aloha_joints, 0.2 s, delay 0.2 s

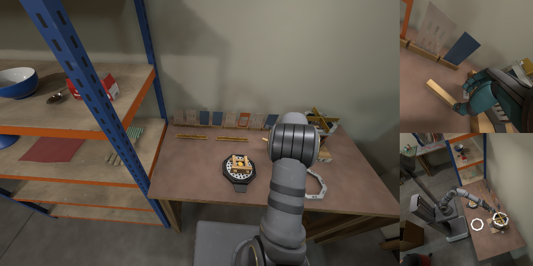R joints -1 39 -26 92 27 16 -8, 582 -185 54, 1 0 -100, 87 -49 1, 35, tips 12 16 105, 17 63 105, 4 63 105. Torso joints 516. Base. Camera 19 165 668, 68 6 -73, 9 -100 0
[-0.023, 0.683, -0.460, 1.609, 0.463, 0.283, -0.139, 0.43, 0.012, 0.016, 0.105, 0.017, 0.063, 0.105, 0.004, 0.063, 0.105, 0.516, 0.000, 0.000, 0.000]

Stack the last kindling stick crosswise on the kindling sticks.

[0.105, 0.743, -0.311, 1.604, 0.487, 0.200, -0.261, 0.24, 0.013, 0.025, 0.105, 0.017, 0.055, 0.105, 0.003, 0.055, 0.105, 0.516, 0.000, 0.000, 0.000]
